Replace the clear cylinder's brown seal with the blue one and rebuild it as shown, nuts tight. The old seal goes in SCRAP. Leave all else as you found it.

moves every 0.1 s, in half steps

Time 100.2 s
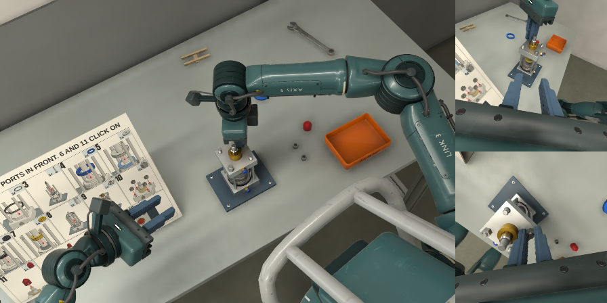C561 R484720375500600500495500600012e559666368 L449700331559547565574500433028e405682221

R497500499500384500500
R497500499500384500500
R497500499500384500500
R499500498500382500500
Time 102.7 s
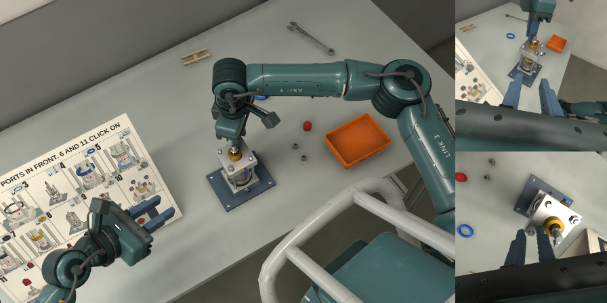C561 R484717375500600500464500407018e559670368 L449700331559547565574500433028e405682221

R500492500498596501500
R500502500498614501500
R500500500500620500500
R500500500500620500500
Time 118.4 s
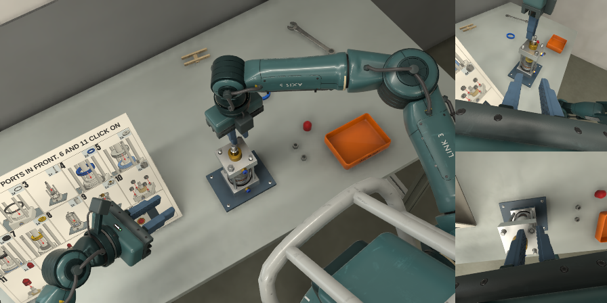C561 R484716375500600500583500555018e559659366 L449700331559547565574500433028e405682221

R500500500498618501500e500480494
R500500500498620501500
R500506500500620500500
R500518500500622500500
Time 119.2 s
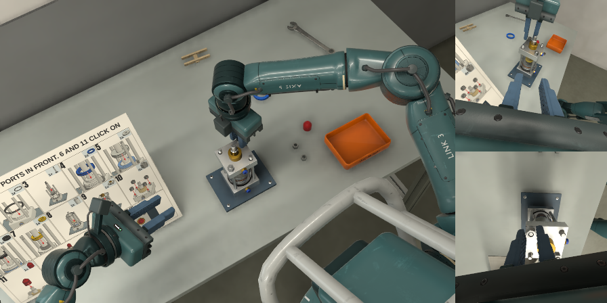C561 R484719375500600500569500427018e558655364 L449700331559547565574500433028e405682221

hold
R500500500500500500482
hold
hold
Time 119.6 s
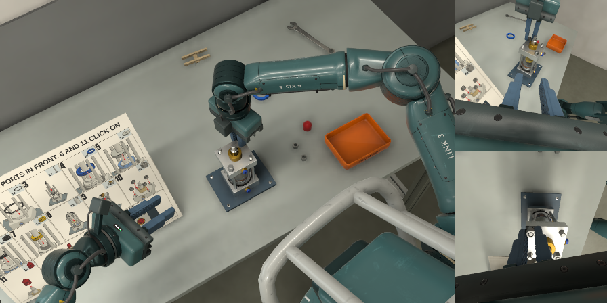C561 R484719375500600500569500428012e558655364 L449700331559547565574500433028e405682221

hold
R501500502502474499500
R500500500502430499500
R500500500502398499500
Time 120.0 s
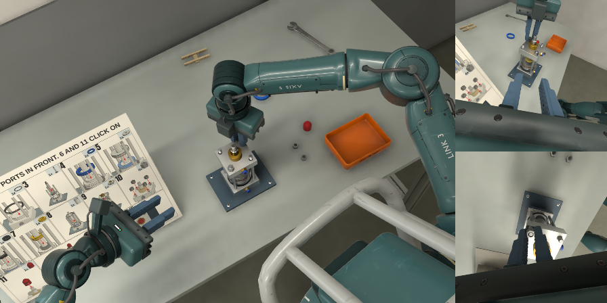C561 R484719375500600500588500453012e558656365 L449700331559547565574500433028e405682221

R500500500500386500500
R501500502502382499500
R501500502502382499500
R498500501500382500500
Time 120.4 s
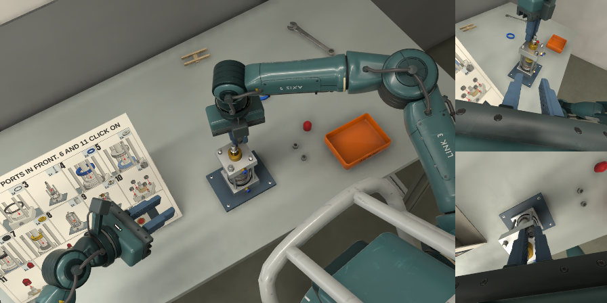C561 R484719375500600500597500524012e559660366 L449700331559547565574500433028e405682221

R498500501500384500500e501508502
R498500501503384501500
R498500501503384501500
R498500501500384500500
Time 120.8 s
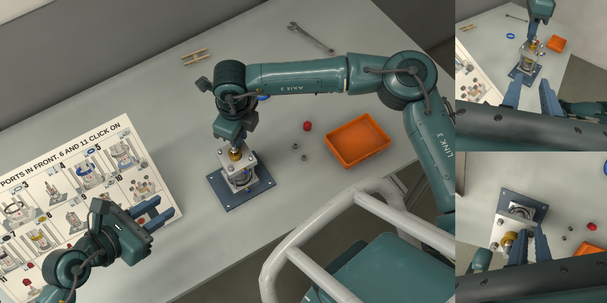C561 R485719375500600500538500593012e559662367 L449700331559547565574500433028e405682221

R498500501500382500500
R498500501502382499500
R497500499503382501500
R497500499500382500500
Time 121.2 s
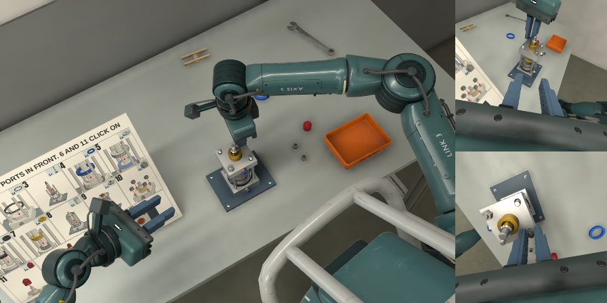C561 R485719375500600500456500590012e559665367 L449700331559547565574500433028e405682221

R497500499500384500500
R497500499500382500500
R497500499500382500500e500502500
R497500499500382500500
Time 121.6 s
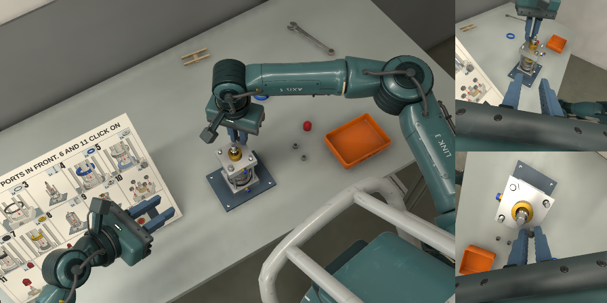C561 R484719375500600500407500537012e559667368 L449700331559547565574500433028e405682221

R499500498502382499500
R499500498500384500500
R499500498500384500500
R499500498500408500500
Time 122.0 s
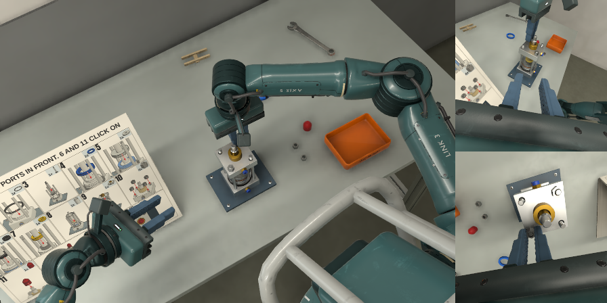C561 R484719375500600500415500448012e559668368 L449700331559547565574500433028e405682221

R499500498500452500500
hold
hold
hold
R499486498
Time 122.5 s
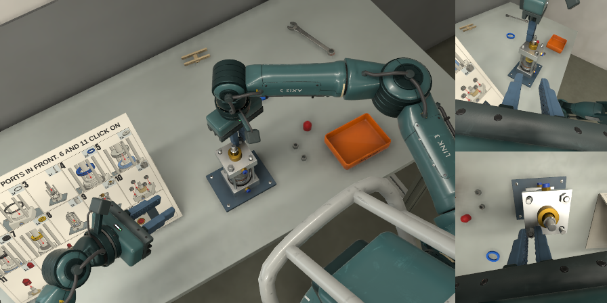C561 R484719375500600500422500438012e559669368 L449700331559547565574500433028e405682221

R504476501500508500500
R522486516500542500500
R543512535500580500500
R554536546498604501500
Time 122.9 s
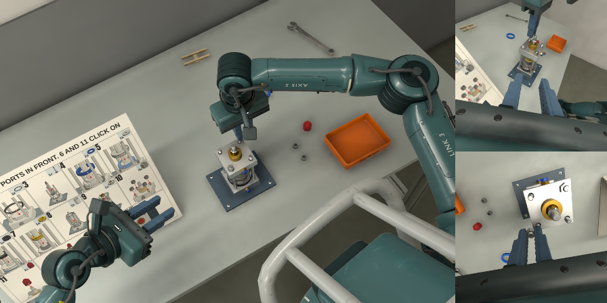C561 R488717378500600500407500463012e562668369 L449700331559547566574500433028e405682221

R556552545498610501500e552514513
R556560543500614500500
R553562542500614500500
R551564542500616500500
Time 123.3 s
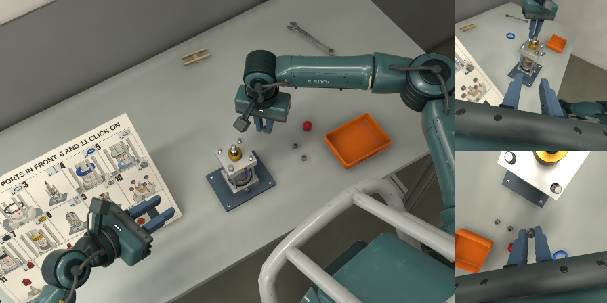C561 R500729387500600500409500541012e573672371 L449700331559547565574500433028e405682221

R551568541500616500500
R548570537500616500500
R542572533500612500500
R531568526500600500500
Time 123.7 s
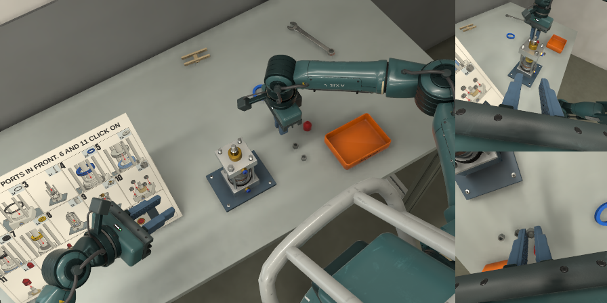C561 R509742394500600500459500591012e580678373 L449700331559547565574500433028e405682221

R520560517501582502500
R511550509501550502500
R503536503500520500500
R500520500
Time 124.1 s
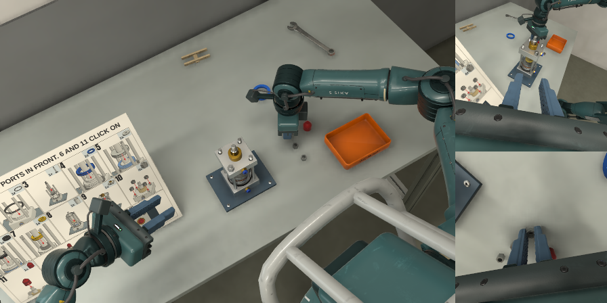C561 R512754397500600500507500600012e581683373 L449700331559547565574500433028e405682221

hold
hold
hold
R500500500500500500500
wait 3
R500500500500500500515
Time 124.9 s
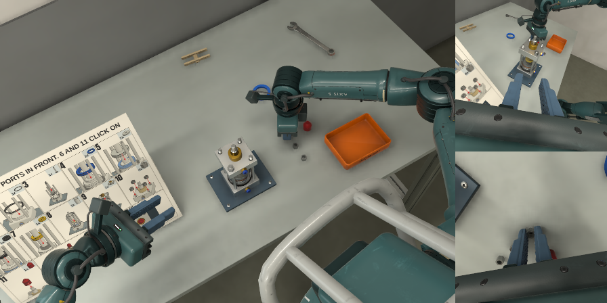C561 R512755397500600500507500600012e581683373 L449700331559547565574500433028e405682221

R500500500500500500506
hold
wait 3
R500490500
R499474498500504500500
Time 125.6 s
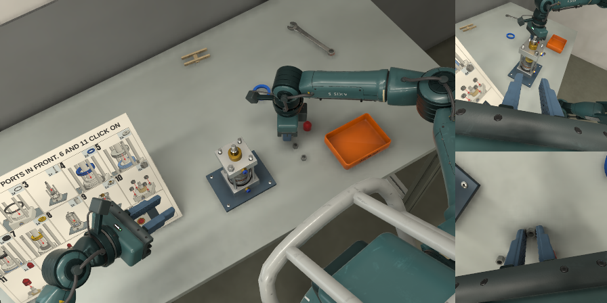C561 R512754397500600500507500600018e581683373 L449700331559547565574500433028e405682221

R493442492500530500500
R486416483498560501500
R474400471498578501500
R466400460498584501500
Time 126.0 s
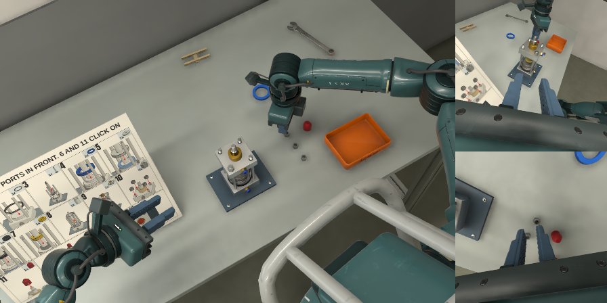C561 R510739394500600500542500591018e581676372 L449700331559547565574500433028e405682221

R456402449500586500500
R452410442499586498500
R446418435498586501500e456446487
R443424432498588501500
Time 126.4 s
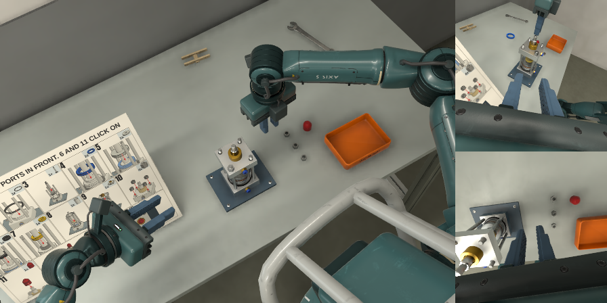C561 R500720382500600500587500550018e574665370 L449700331559547565574500433028e405682221

R440434429498588501500
R436444424498586501500
R432466419498586501500
R432492419498586501500
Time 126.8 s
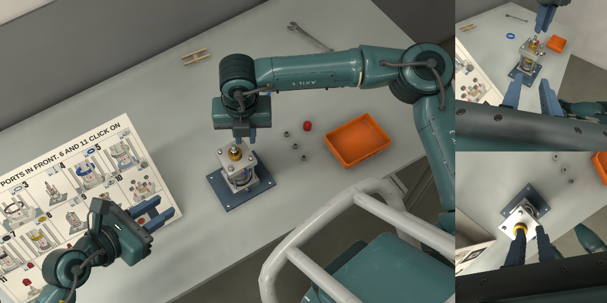C561 R488709369500600500600500498018e562657366 L449700331559547565574500433028e405682221

R450530441498576501500
R471556467498562501500
R490562488500538500500
R497550497
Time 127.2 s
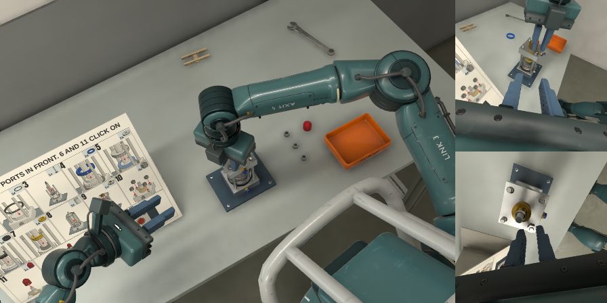C561 R479717358500600500586500448018e554658364 L449700331559547565574500433028e405682221

R500526500
hold
hold
hold
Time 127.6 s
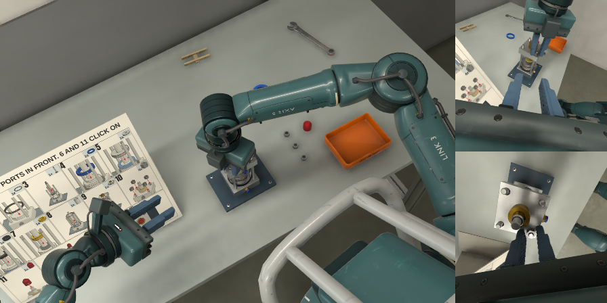C561 R479720358500600500585500448018e554659364 L449700331559547565574500433028e405682221

R500500500500500500482
hold
hold
hold
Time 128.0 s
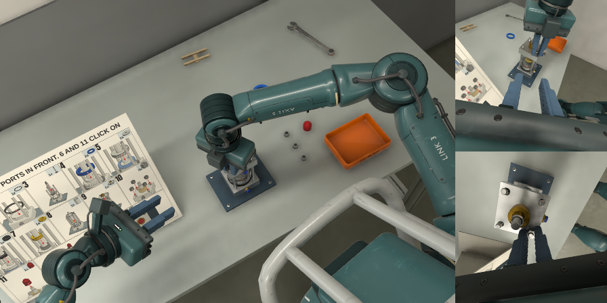C561 R479720358500600500585500448012e554659364 L449700331559547565574500433028e405682221

R500500500500492500500
R500500500500454500500
R500500500500412500500
R500500500500388500500
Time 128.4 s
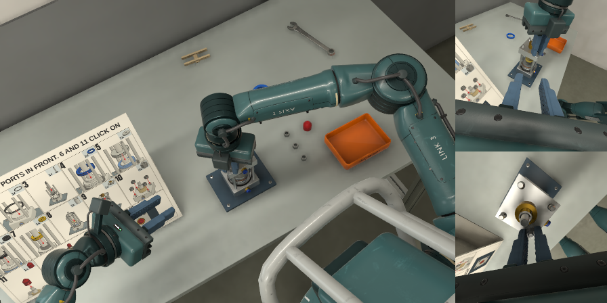C561 R479720358500600500599500486012e554661365 L449700331559547565574500433028e405682221

R500500500500386500500
R500500500502384499500
R498500501502384499500
R498500501502384499500
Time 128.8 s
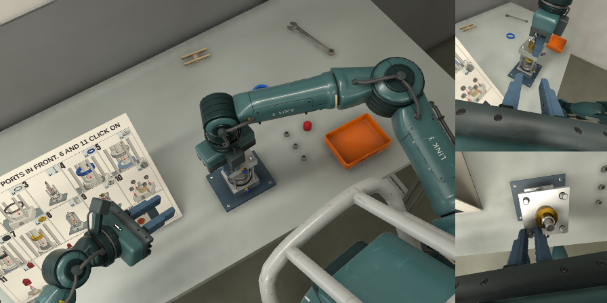C561 R480720358500600500577500564012e554664366 L449700331559547565574500433028e405682221

R498500501500384500500e501508502
R498500501501384502500
R498500501501384502500
R498500501501386502500
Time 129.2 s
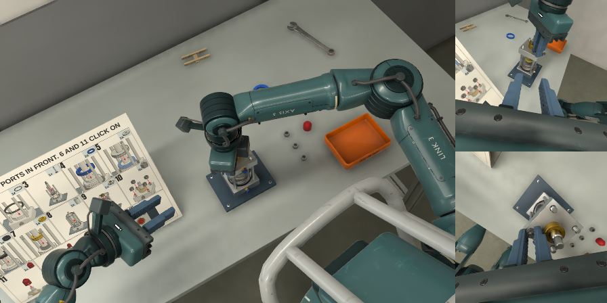C561 R480720358500600500505500600012e554666366 L449700331559547565574500433028e405682221

R498500501500386500500
R497500499502384499500
R497500499503384501500
R497500499501382502500
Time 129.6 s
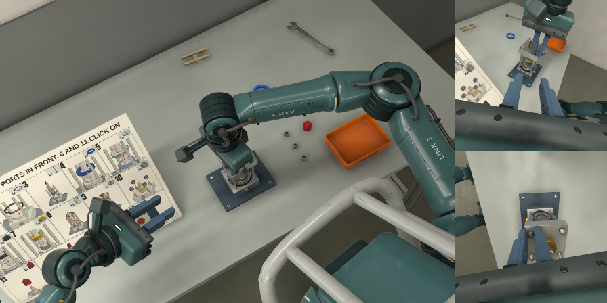C561 R480720358500600500437500578012e554669366 L449700331559547565574500433028e405682221

R497500499500384500500
R497500499500384500500
R497500499500386500500
R499500498500384500500
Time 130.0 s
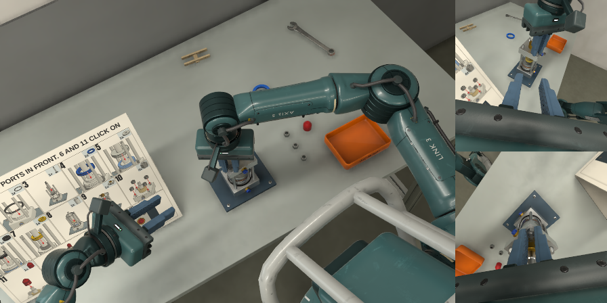C561 R479720359500600500400500507012e553671367 L449700331559547565574500433028e405682221

R499500498500384500500
R499500498500384500500
R499500498502384499500
R499500498502384499500
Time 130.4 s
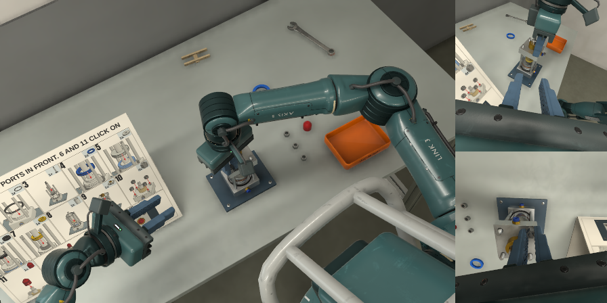C561 R479720358500600500436500424012e553672367 L449700331559547565574500433028e405682221

R499500498500392500500e500500500
R499500498500432500500
R499500498500472500500
hold
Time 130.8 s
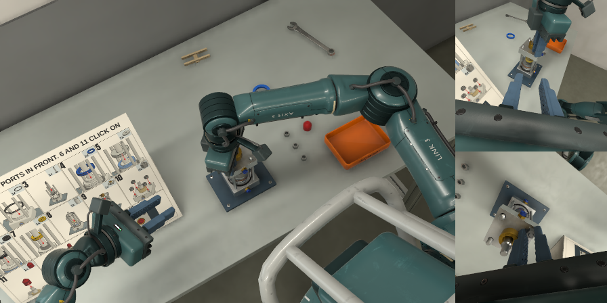C561 R479720358500600500472500404012e553672367 L449700331559547565574500433028e405682221

hold
R500500500500502500515
R500500500500502500506
hold
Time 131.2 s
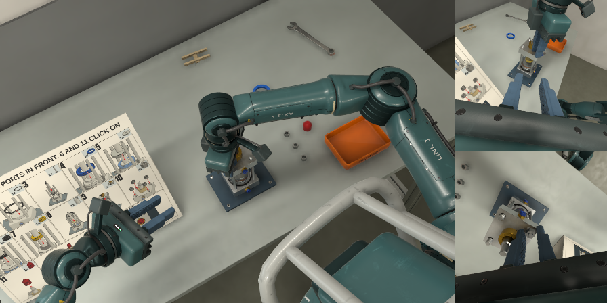C561 R479720358500600500471500404018e553672367 L449700331559547565574500433028e405682221

R500500500500500500500
R500498500
R502486499500510500500
R502474499500526500500
R500478500500562500500
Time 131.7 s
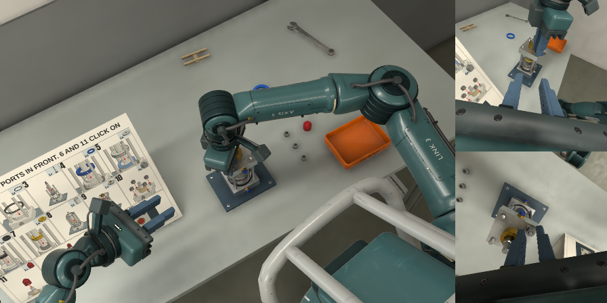C561 R479717358500600500464500407018e553671367 L449700331559547565574500433028e405682221

R497492499498596501500
R500500500498616501500
R500500500500620500500
R500500500500620500500
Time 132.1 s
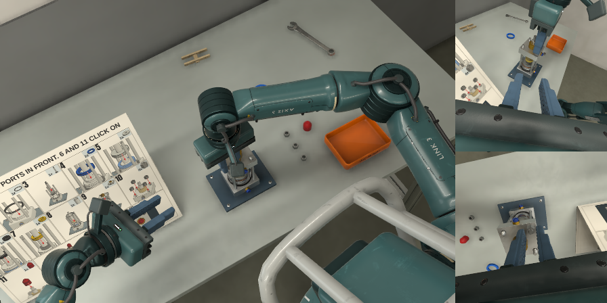C561 R479716358500600500410500457018e553669366 L449700331559547565574500433028e405682221

R500500500498618501500
R501500502498620501500e504486499
R501500502500618500500
R500500500500620500500
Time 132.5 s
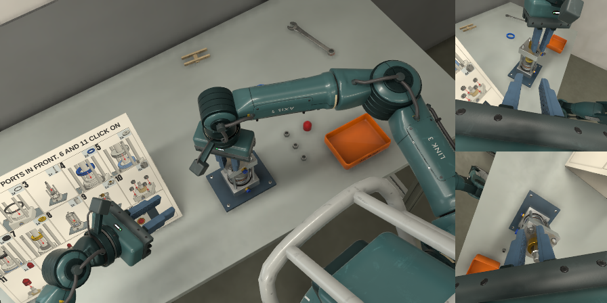C561 R479716358500600500408500540018e553667366 L449700331559547565574500433028e405682221

R499500498498620501500
R500500500498618501500
R500500500500618500500
R500500500500620500500
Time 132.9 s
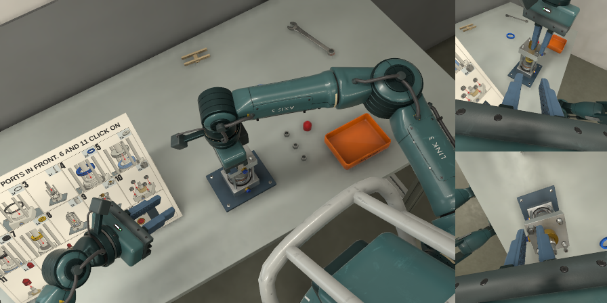C561 R479716358500600500470500595018e554665366 L449700331559547565574500433028e405682221

R500500500498620501500
R500500500498620501500e501482496
R500500500500618500500
R500498500500620500500
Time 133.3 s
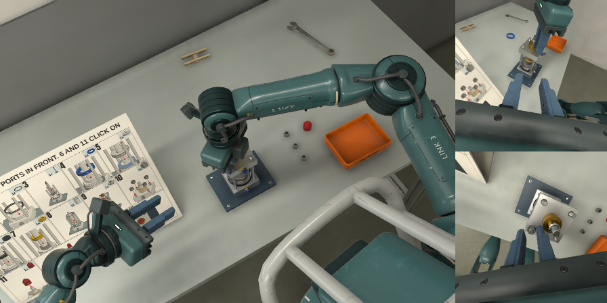C561 R479716358500600500553500585018e554662365 L449700331559547565574500433028e405682221

R500500500498620501500
R501500502498620501500
R500500500498618501500
R500500500500618500500
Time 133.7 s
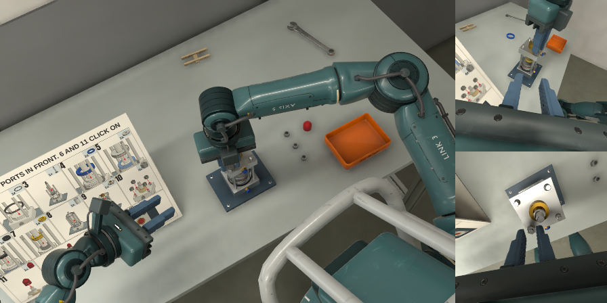C561 R479716358500600500599500516018e554659364 L449700331559547565574500433028e405682221

R500502500500620500500e495478491
R500514500497620499500
R500524500498614501500
R500520500500574500500
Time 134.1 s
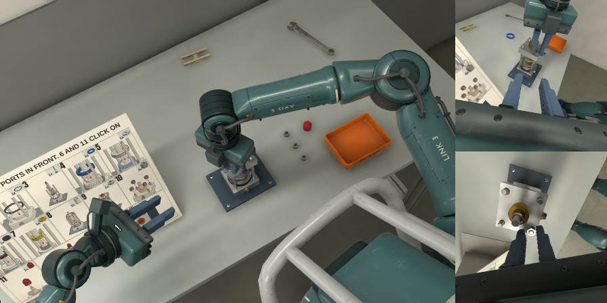C561 R479719358500600500578500437018e554656363 L449700331559547565574500433028e405682221

hold
R500500500500504500500
R500500500
R500500500500500500482
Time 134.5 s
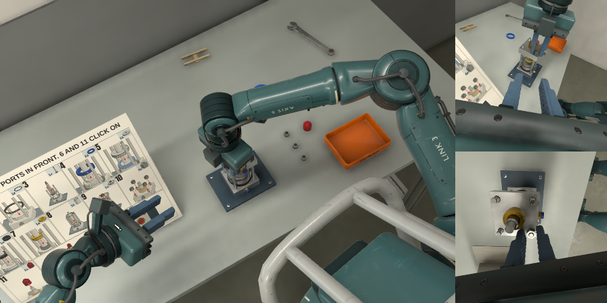C561 R479720358500600500569500427018e554656363 L449700331559547565574500433028e405682221

hold
hold
hold
R500500500500492500500
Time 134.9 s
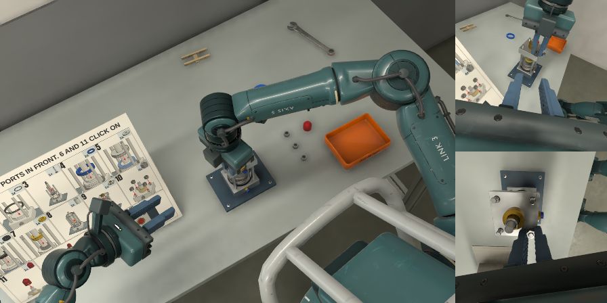C561 R479720358500600500569500428012e554656363 L449700331559547565574500433028e405682221

R500500500500450500500
R500500500500406500500
R500500500500384500500
R500500500500380500500
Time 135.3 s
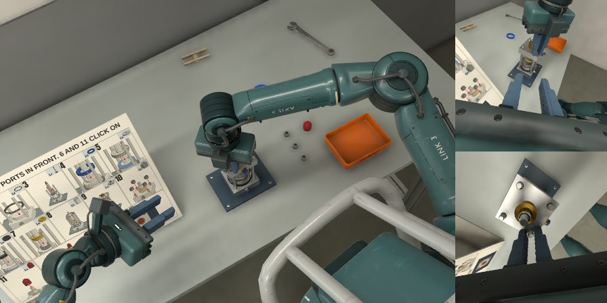C561 R479720358500600500596500474012e554659364 L449700331559547565574500433028e405682221

R500500500502378499500
R498500501502378499500
R498500501501378502500
R498500501501380502500
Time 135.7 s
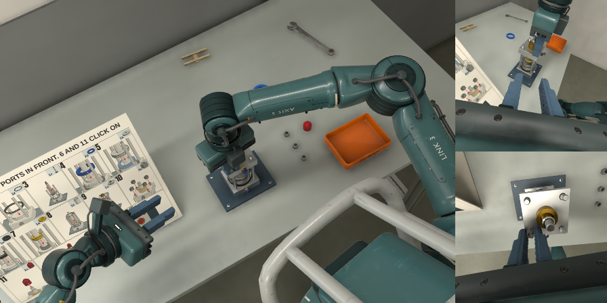C561 R479720358500600500582500558012e554663365 L449700331559547565574500433028e405682221

R498500501500380500500
R498500501500378500500e498506501
R498500501501378502500
R497500499501378502500
